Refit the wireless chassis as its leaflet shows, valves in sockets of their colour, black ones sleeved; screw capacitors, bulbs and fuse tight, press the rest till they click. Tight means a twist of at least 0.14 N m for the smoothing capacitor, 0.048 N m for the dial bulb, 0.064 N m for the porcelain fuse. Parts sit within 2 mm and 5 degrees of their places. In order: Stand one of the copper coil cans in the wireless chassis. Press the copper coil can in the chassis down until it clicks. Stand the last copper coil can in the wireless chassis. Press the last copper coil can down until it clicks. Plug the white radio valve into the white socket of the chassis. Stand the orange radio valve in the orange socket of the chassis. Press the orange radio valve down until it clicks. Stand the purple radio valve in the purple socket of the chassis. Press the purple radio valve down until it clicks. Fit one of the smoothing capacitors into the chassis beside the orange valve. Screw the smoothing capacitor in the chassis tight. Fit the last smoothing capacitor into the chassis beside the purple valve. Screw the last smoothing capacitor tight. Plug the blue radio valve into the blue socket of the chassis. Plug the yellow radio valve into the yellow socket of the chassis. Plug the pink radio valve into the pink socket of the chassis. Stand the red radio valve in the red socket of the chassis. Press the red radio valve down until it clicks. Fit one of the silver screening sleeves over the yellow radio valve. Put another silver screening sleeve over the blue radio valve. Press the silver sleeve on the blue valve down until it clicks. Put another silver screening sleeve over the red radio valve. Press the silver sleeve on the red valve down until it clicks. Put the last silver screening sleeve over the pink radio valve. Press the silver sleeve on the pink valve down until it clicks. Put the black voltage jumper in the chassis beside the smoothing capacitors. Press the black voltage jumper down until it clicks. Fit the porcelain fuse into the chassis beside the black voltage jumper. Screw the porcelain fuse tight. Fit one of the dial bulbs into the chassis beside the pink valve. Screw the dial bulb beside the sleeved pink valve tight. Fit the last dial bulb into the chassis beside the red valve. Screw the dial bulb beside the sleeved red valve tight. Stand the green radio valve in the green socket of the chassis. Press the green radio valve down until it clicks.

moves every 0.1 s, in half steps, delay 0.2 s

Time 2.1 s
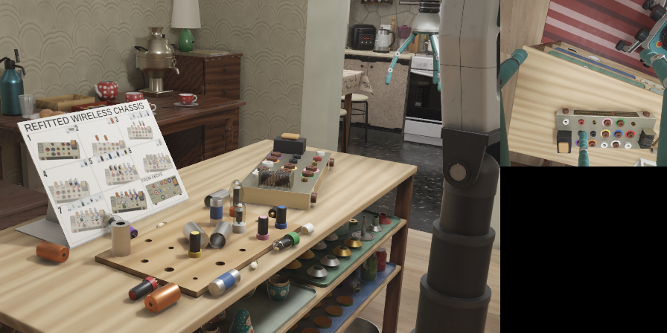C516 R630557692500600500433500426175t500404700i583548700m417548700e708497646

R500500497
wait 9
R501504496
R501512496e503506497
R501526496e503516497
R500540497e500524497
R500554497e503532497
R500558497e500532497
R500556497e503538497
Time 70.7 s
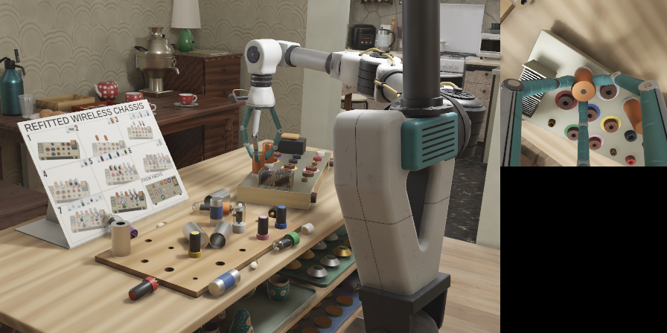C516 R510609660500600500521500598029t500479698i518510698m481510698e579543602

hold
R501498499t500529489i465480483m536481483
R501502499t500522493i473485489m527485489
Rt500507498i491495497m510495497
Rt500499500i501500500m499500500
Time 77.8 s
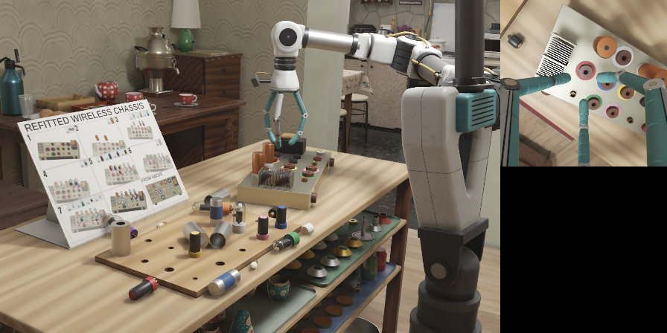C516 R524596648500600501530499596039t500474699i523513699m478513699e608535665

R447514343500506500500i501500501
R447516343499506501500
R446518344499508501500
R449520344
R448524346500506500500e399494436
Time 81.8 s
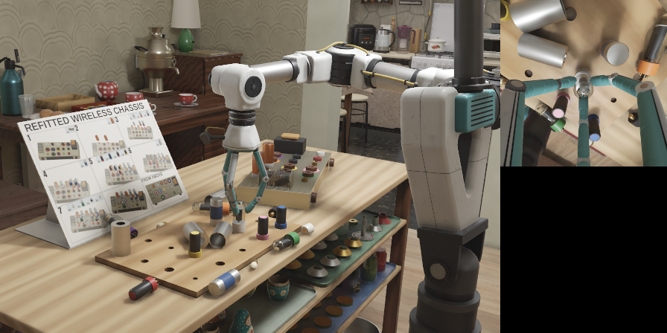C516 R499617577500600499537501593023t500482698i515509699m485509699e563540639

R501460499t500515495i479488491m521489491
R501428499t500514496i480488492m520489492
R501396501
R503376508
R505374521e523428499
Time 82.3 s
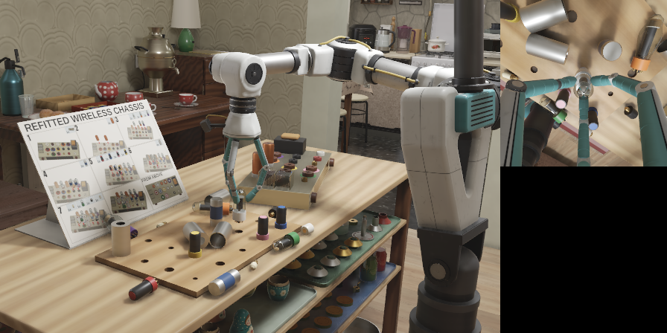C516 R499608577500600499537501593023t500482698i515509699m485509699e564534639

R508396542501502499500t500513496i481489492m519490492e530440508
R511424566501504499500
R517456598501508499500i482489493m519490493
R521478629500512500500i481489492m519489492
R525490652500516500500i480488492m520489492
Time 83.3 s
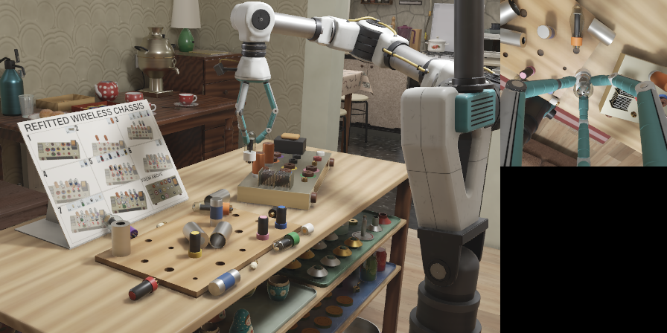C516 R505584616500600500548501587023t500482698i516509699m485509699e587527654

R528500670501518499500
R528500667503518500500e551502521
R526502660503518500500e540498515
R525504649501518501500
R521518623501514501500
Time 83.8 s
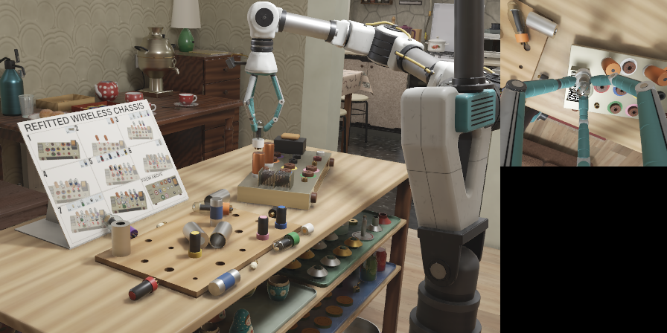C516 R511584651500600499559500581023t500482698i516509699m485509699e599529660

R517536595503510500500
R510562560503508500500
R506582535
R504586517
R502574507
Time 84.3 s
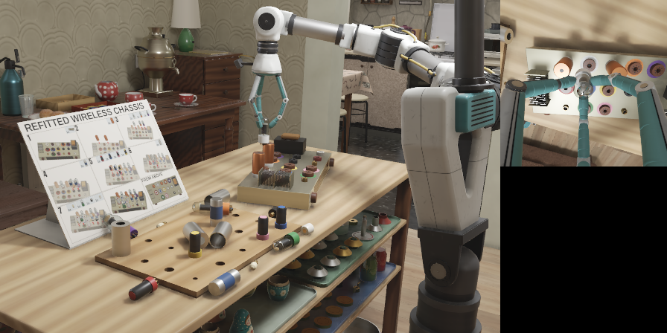C516 R514590673500600500566500575023t500482698i516509699m485509699e602533662

R500546500
R501522496
hold
hold
hold
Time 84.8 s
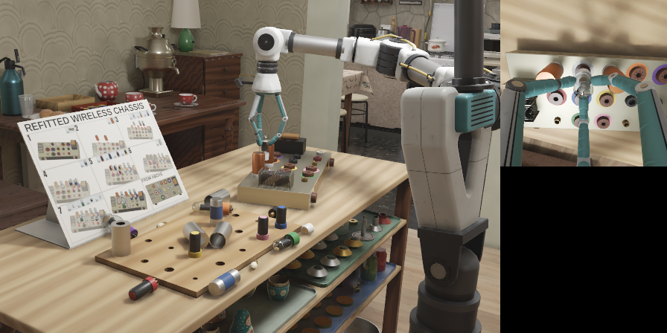C516 R514602675500600500566500575023t500482698i516509699m485509699e603538664

R498508496501502499500
R498516496
R498522496503500497500
R498524496t500516495i476486490m524488490
R500524497t500527490i464479482m536481482
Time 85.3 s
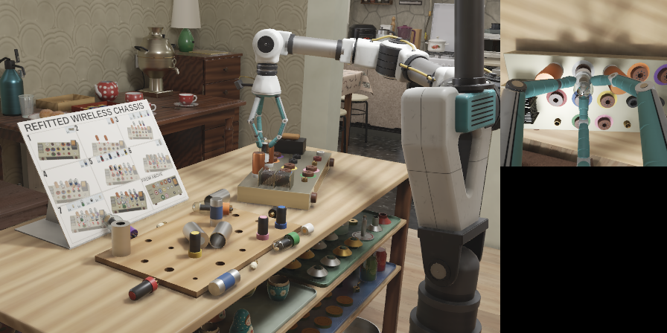C516 R514604675500600501567499574023t500482698i516509699m485509699e603538663

R500526497500500500500t500529488i461478479m539479479
R500526497m539478479
R500526497i461477479
R500526497
R501532499
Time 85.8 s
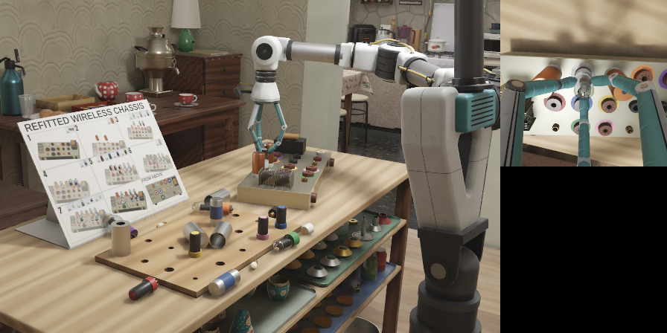C516 R514607674501600501567499574021t500483697i515509699m486509699e602540664

R501532499
hold
hold
R500518500
R500508500
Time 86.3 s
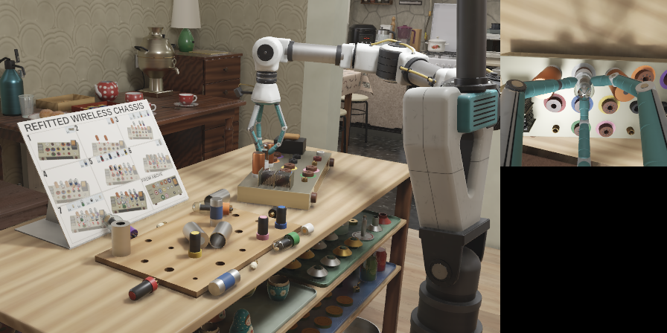C516 R514608674500600501567499574021t500484697i515509698m486510698e602541664

R500500500
R501492499
R500490497
hold
R500492497
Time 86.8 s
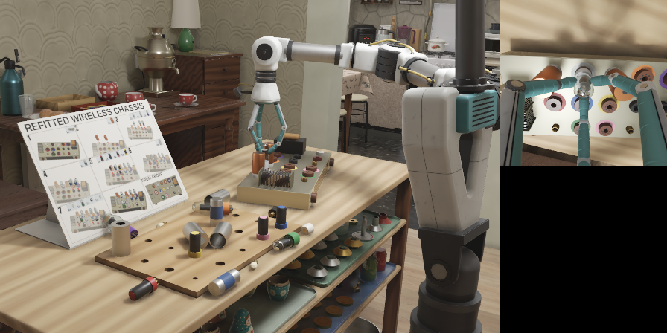C516 R514608674501600501567499574021t500483697i515509699m486509698e602540664

hold
hold
R500498497t500527490i464480482m536479482
R500500497t500520493i473485488m527484488
R500502497t500507498i491495497m509495497
Rt500499500i501500500m499500500
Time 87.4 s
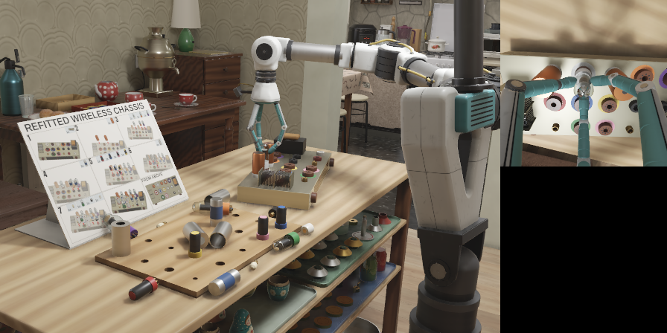C516 R514608674501600501567499574022t500483697i515509699m485509699e602540664

Rt500499500i501500500m499500500
Rt500498500i501500500m499501500
Rt500498500i502501500m499501500
Rt500497500i503501500m498501500
hold
Rt500499500i503502500m497502500
Rt500498501m497502500
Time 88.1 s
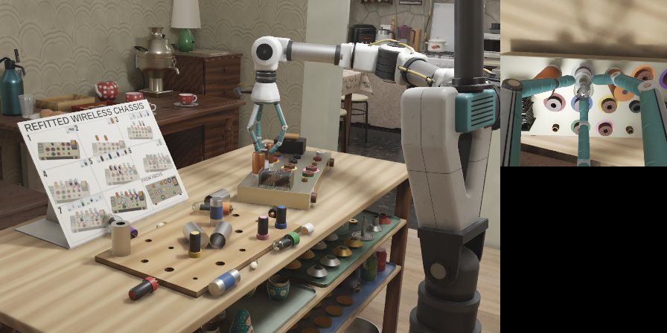C516 R514608675501600501567499574031t500478698i520511699m481511699e602540664

R500498497t500498501i502502500
R500480497t500497501m498501500
R500462497t500498501m499500500
R498450490
R493452481t500498500i501500500m499500500
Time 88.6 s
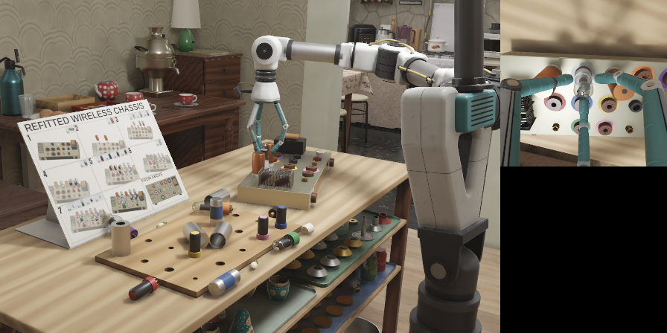C516 R514605675501600501567499574038t500475699i522513699m478513699e602539663

R482464457500494500500t500499500
R469480429497488500500t500497500i503501500m497502500
R453496396496474502500i503502500
R442508373492464503500t500497500m497502500e451500480
R435516356490452505500t500497500i503502500m497501500
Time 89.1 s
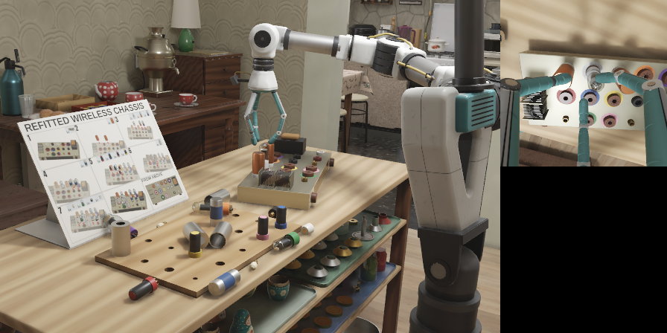C516 R510599665500600500562500578044t500471699i525514699m475514699e598536662

R434522349489448506500t500497500m497501500
R433528346489446509500t500496500i504502500m497502500
R434534349489446509500
R435542353491446510500t500496500i504502500m497502500
R437550358491446510500
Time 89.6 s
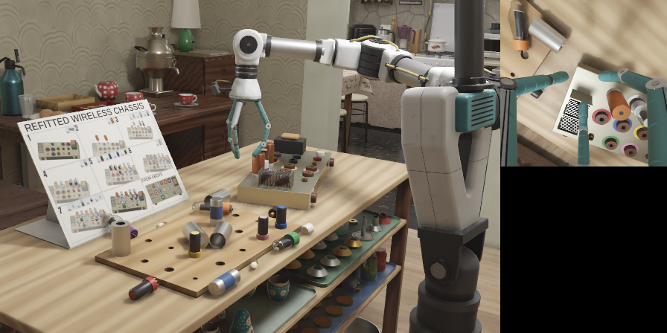C516 R498602639498600494535507593053t500467699i529516699m472516699e588538658

R443554371492456512500t500497500m497501500
R451554389495466509500m498501500
R464550417495480506500t500499500
R475542440497488503500
R487530467
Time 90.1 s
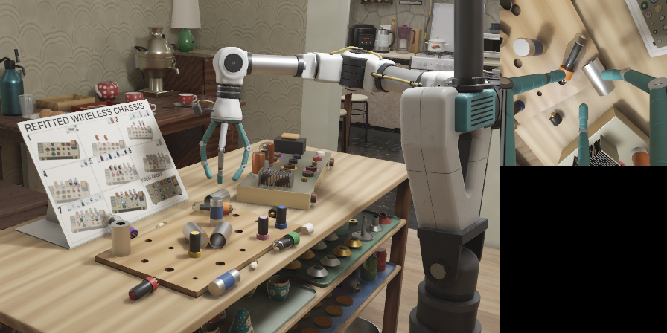C516 R485613611495599487502513599061t500463699i531518699m468518699e573546649

R493516483
hold
hold
hold
R503520497
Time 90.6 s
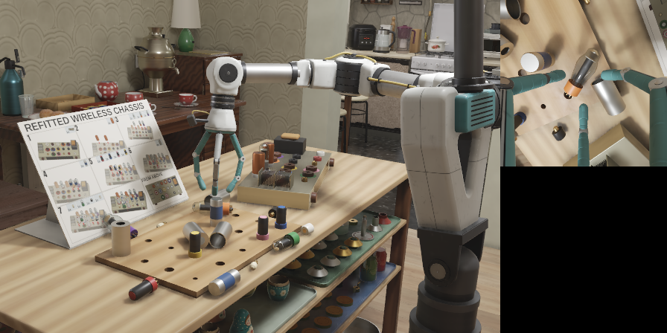C516 R483616607494599486500514599061t500463699i531518699m468518699e571549647

R504538496500502503500
R504554493
R503556494
R500548492
R501540493
R500526494
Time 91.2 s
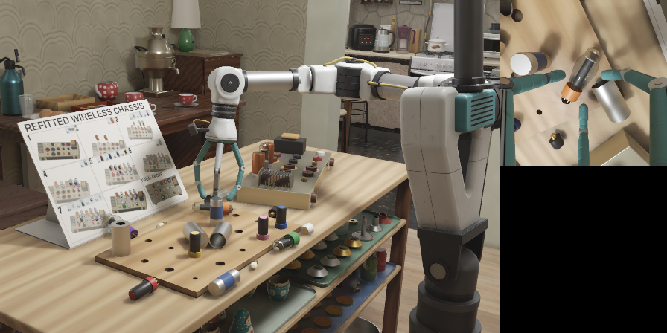C516 R483624606493599486501514599061t500463699i531518699m468518699e572553648

hold
hold
hold
Rt500505500i496498500m505497500
Rt500511500i491495500m510495500
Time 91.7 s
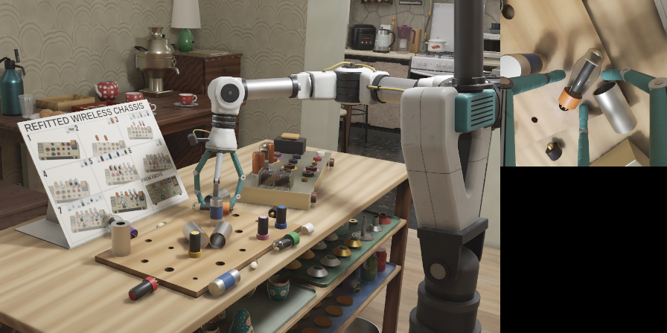C516 R483628606493599486501514599061t500463699i531518699m468518699e571555648

Rt500512500i490494500m510494500
Rt500501500i499500500m501499500
Rt500502499i496497499m504497499
Rt500506498i492495497m508495497
Rt500510498i490493497m511494497
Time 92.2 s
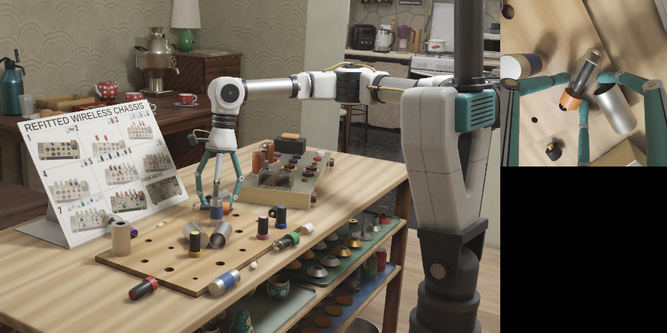C516 R483628606493599486501514599045t500470699i524515699m476514699e571555648

Ri492494498
R501494499i494495499m506495499
R501486499t500509498
R501472499
R501458499
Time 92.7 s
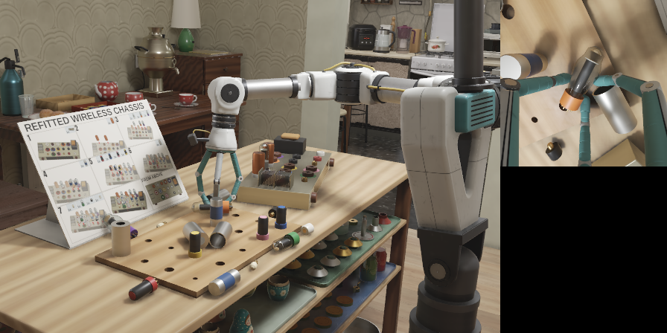C516 R483628606493599486501514599033t500473699i517513698m484512698e572554648

R500450500
R500448500e500464500
R501458499
hold
hold
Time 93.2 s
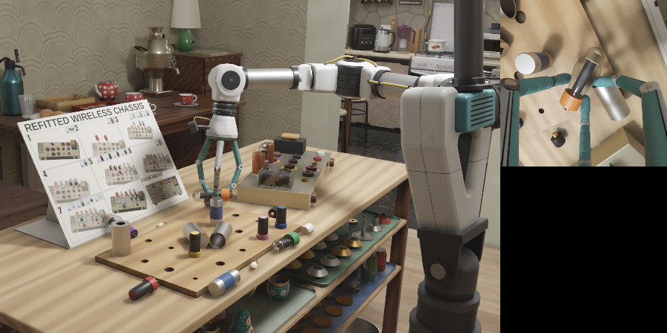C516 R483618606493599486501514599033t500473699i517513698m484512698e572549648

hold
hold
R497490506501506499500
R495480514503514497500
R491480525503528494500
R490488532504540493500
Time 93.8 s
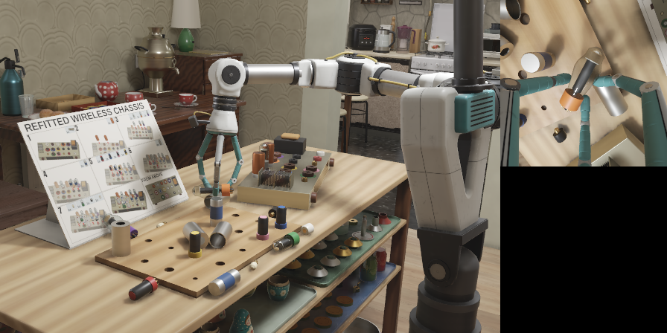C516 R483616607493599486502514599033t500473699i517513698m484512698e572547648

R489498533505554491500
R488502535508564488500
R489504533508570488500
R489504533508574488500
R489506533509574490500
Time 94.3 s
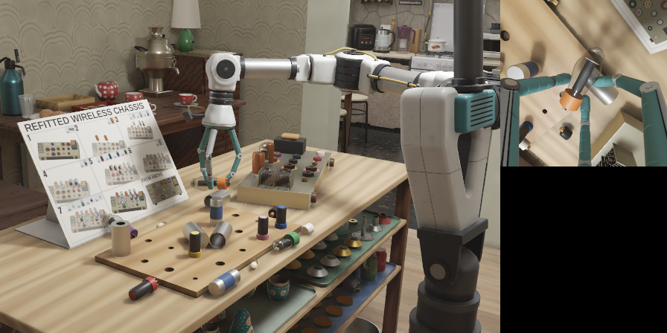C516 R481615614496600491534510593033t500473699i517513698m484512698e569545646

R488506535511574491500
R489508533512574492500
R489508533514574494500
R489510533512574495500
R489510533514576496500
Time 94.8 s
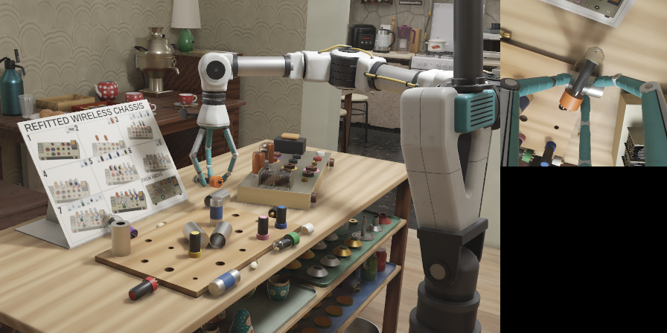C516 R479616622500600499577501564033t500473699i517513698m484512698e566543643

R488510532513576498500
R489512533515574498500
R489514533514574499500
R490516532516574501500
R489516530517574502500
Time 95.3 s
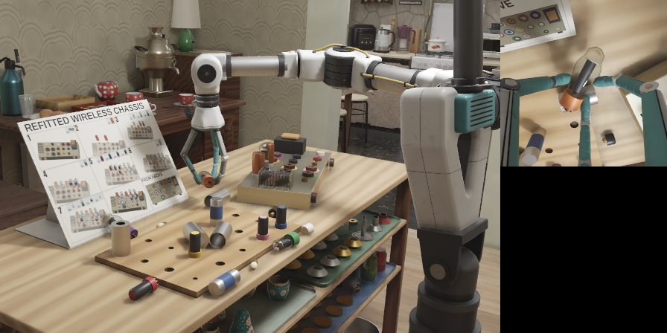C516 R477618630504600506598495516033t500473699i517513698m484512698e562542639

R490518529517574502500
R489520528516570503500
R490522529516564503500
R492528530514554505500
R492534527513542504500
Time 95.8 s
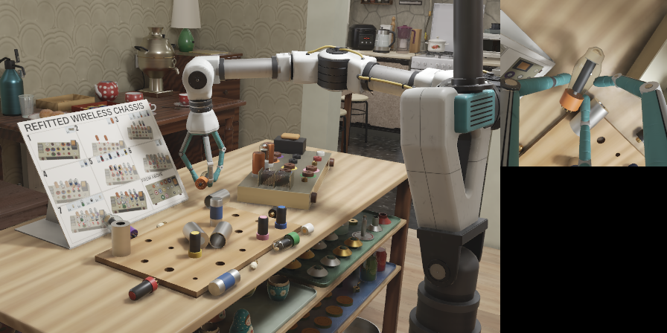C516 R475621637509599514594497466033t500473699i517513698m484512698e557544634

R494542519509526502500
R496546510504514501500
R499542504
R500532500
R503522497
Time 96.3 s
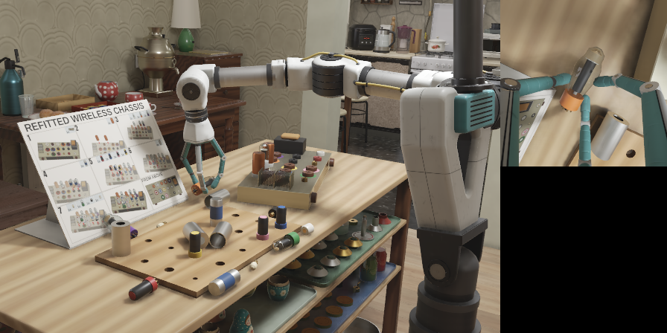C516 R474629642511598518583501444033t500473699i517513698m484512698e555548631

R501510496
hold
hold
hold
Rt500504499i501497499m498498499
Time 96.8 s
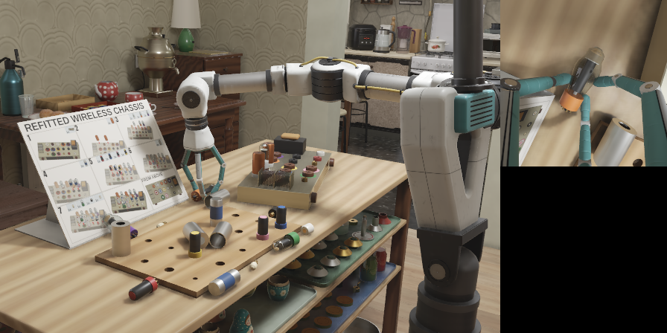C516 R474632642511598518583501444032t500473699i517513698m485512698e555550631

Rt500496500i509502501m490503501
Rt500491501i514505502m484506502
Rt500490501i515505502m484506502
Ri508504501m491504501
Rt500498500i503501500m494503501
Rm495503501
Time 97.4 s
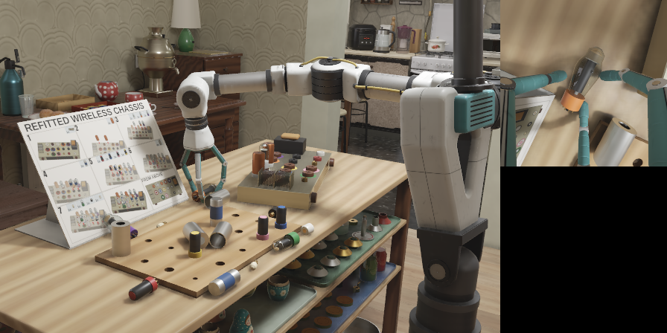C516 R474632642511598518583501444059t500463700i532518700m470517699e555549631

R500500497
R500482497m494503501
R500464497500498500500t500501500i499500500
R501452499496492502500m498501500
R504454501492484503500m503499500
R507464504486470506500
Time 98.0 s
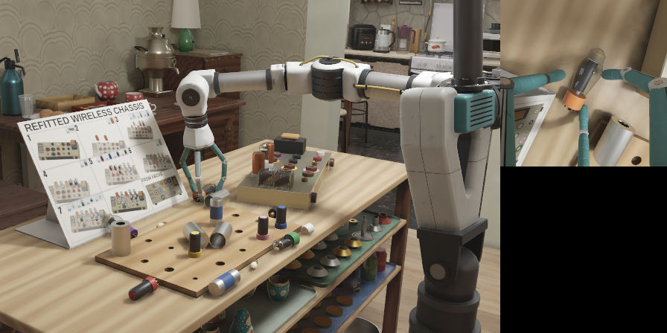C516 R473628642510598517583501444064t500463700i532519700m465520700e555547632

R507474507481456510500t500501500i499499500
R509480508478444513500m502499500
R509486508475438516500
R509488511476434518500
R509488511476432521500t500501500m501499500
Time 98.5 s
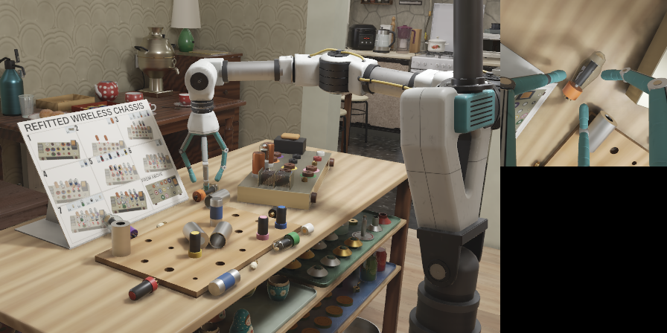C516 R474622642502600508595501468060t500464700i531518700m468519700e564546641

R511488512477430525500
R512490513479430529500
R512492513482432532500
R512492513485434532500t500501500i499499500m501499500
R511494515486436533500
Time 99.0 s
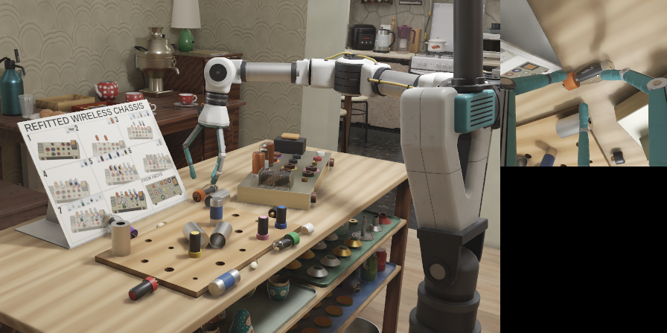C516 R475620644486598489598515514058t500465700i531518700m469518700e576551651

R509496514488438535500
R511498515492442536500
R511498512494446537500t500501500i499500500e545532522
R511498512495450536500
R511500512495454536500
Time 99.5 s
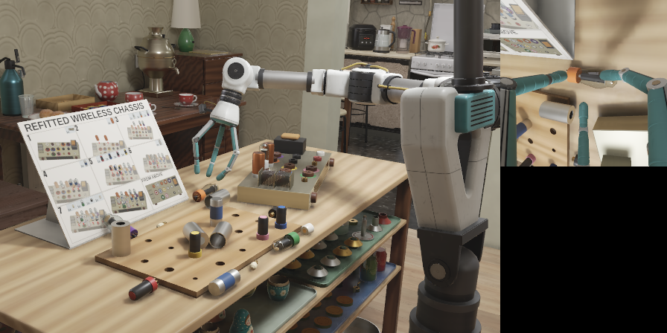C516 R476618646472592471577539551056t500466700i530517700m470517700e586558657

R509500511496458534500
R508502512498462533500
R508504509499468528500
R506508508501474523500
R504508504501484514500
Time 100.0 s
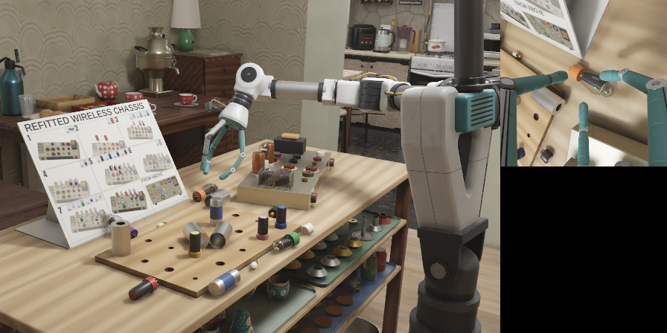C516 R477617648462583459547556569055t500467700i529517700m470517700e593565660

hold
hold
hold
hold
R497518492500498500500
